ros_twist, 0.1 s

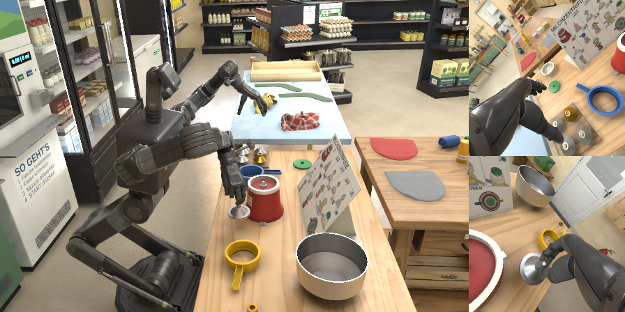R 403 -116 136, 1 0 -100, 50 -87 0, 8, tips 15 34 124, 24 56 126, 6 58 126, -10 41 58, -22 40 52. L 368 372 283, 0 0 -100, -100 0 0, 96, tips 15 12 123, 21 -106 124, 4 -106 125, -13 -107 122, -28 -104 102. Base. Camera 664 -1227 922, -21 86 -47, 98 21 -4

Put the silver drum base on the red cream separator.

right_twist: {linear: {x: 0.038, y: 0.059, z: 0.215}, angular: {x: 0.00, y: 0.00, z: 0.31}}
right_gripper: {position: 0.000}
right_thumb: {thumb_x: 0.000, thumb_y: 0.000, thumb_z: 0.000}
right_index: {index_x: 0.000, index_y: 0.000, index_z: 0.000}
right_middle: {middle_x: 0.001, middle_y: -0.014, middle_z: -0.011}
right_ring: {ring_x: 0.000, ring_y: 0.000, ring_z: 0.000}
right_little: {little_x: -0.005, little_y: 0.010, little_z: -0.009}
left_twist: {linear: {x: 0.000, y: 0.000, z: 0.000}, angular: {x: 0.00, y: 0.00, z: 0.00}}
left_gripper: {position: 0.096}
left_thumb: {thumb_x: 0.000, thumb_y: 0.000, thumb_z: 0.000}
left_index: {index_x: 0.000, index_y: 0.000, index_z: 0.000}
left_middle: {middle_x: 0.000, middle_y: 0.000, middle_z: 0.000}
left_ring: {ring_x: 0.000, ring_y: 0.000, ring_z: 0.000}
left_little: {little_x: 0.000, little_y: 0.000, little_z: 0.000}
cmd_vel: {linear: {x: 0.000, y: 0.000}, angular: {z: 0.00}}
